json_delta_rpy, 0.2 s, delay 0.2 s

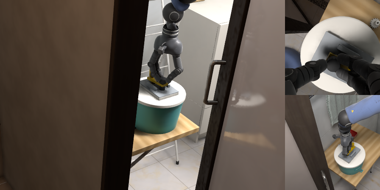R 775 -269 222, 0 0 -100, 58 -81 0, 17, tips 0 -21 176, 15 18 177, -15 18 177. Base. Camera 1647 1129 1083, -42 -75 -50, -89 44 10

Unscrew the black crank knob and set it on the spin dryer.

{"arm": {"position": {"x": 0.5, "y": -1.5, "z": 0.1}, "rotation": {"roll": -0.3, "pitch": -0.3, "yaw": -2.5}, "grip": 0.02, "thumb": {"thumb_x": 0.0, "thumb_y": -11.5, "thumb_z": 3.9}, "index": {"index_x": 0.0, "index_y": 4.5, "index_z": 1.7}, "middle": {"middle_x": 0.0, "middle_y": 6.7, "middle_z": 2.7}}}
